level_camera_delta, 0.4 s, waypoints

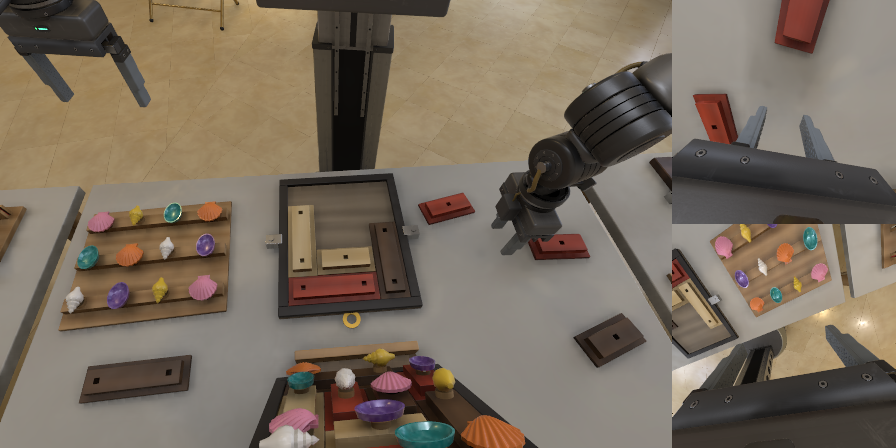R -343 321 436, 0 100 0, -100 0 9, 110. L 320 549 330, -1 100 0, 5 0 -100, 47. Camera 1393, 1 84 54, 100 -1 0

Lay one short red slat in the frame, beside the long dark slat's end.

R500500500500500500500 L636510511500501499500
